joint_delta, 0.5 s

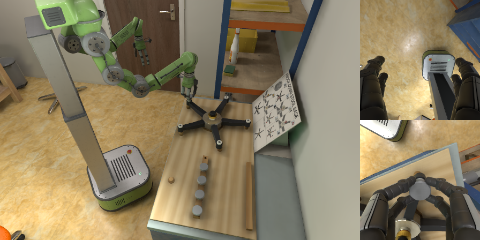R joints 4 12 19 82 122 146 88, 532 -228 103, 1 0 -100, 87 49 1, 14, tips 21 -14 144, 18 17 144, -18 17 145, -18 -17 145. L joints 13 -31 75 67 124 143 -159, 427 276 142, 0 0 -100, 0 -100 0, 126, tips 18 74 147, 18 -74 147, -18 -74 147, -18 74 147. Torso joints 826. Base. Camera -41 -1202 991, 33 64 -70, 88 -48 -2

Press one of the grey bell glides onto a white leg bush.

R497498501499493503499503t500499500i500502501m500502501r500498501 L500501500500500500500500i500500500m500500500 B500500500
